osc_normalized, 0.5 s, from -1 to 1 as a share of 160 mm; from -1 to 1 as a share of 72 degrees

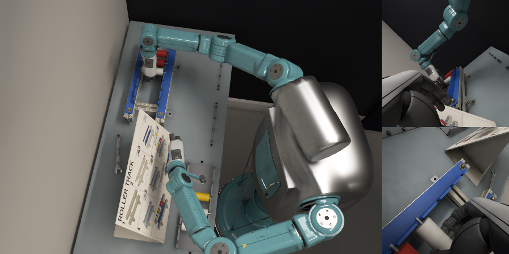R 479 -528 884, -7 -42 -91, 23 88 -42, 24, tips 15 27 124, 20 66 125, 4 66 125. L 429 -138 947, 2 -42 -91, -1 91 -42, 39, tips 15 -20 124, 21 -74 125, 4 -74 125. Base. Camera 511 419 2365, -10 -41 -91, -99 14 4

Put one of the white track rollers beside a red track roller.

[-0.002, 0.000, -0.001, 0.000, 0.000, 0.000, 0.40, -0.008, -0.119, 0.030, 0.002, 0.071, 0.017, -0.003, 0.058, 0.015, 0.000, 0.000, 0.000, 0.000, 0.000, 0.000, 0.18, 0.000, 0.000, 0.000, 0.000, 0.000, 0.000, 0.000, 0.000, 0.000, 0.000, 0.000, 0.000]
